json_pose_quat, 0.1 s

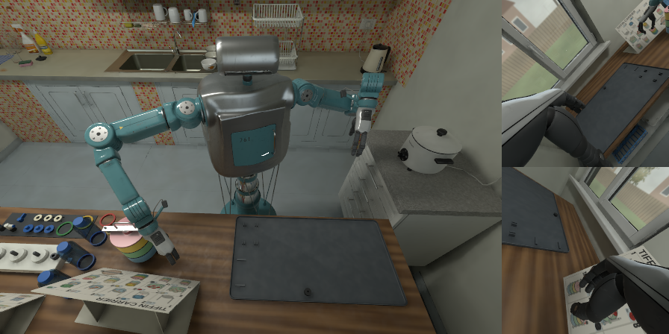R 410 -428 152, 0 1 -100, 93 36 1, 31, tips 15 24 124, 22 70 126, 4 70 125. L 319 340 402, 0 0 -100, -88 48 0, 96, tips 15 12 123, 21 -106 124, 4 -106 125. Base. Camera 814 -250 991, -64 21 -74, 32 95 0
{"right": {"position": [0.410, -0.428, 0.152], "rotation": [0.001, -0.564, -0.826, -0.005], "gripper": 0.031, "thumb": [0.015, 0.024, 0.124], "index": [0.022, 0.070, 0.126], "middle": [0.004, 0.070, 0.125]}, "left": {"position": [0.319, 0.340, 0.402], "rotation": [0.000, -0.511, 0.860, 0.001], "gripper": 0.096, "thumb": [0.015, 0.012, 0.123], "index": [0.021, -0.106, 0.124], "middle": [0.004, -0.106, 0.125]}, "base": [0.000, 0.000, 0.000]}

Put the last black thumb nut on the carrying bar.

{"right": {"rotation": [0.001, -0.564, -0.826, -0.004], "thumb": [0.015, 0.023, 0.124]}, "left": {"position": [0.319, 0.340, 0.401]}, "base": [0.006, 0.007, 0.090]}
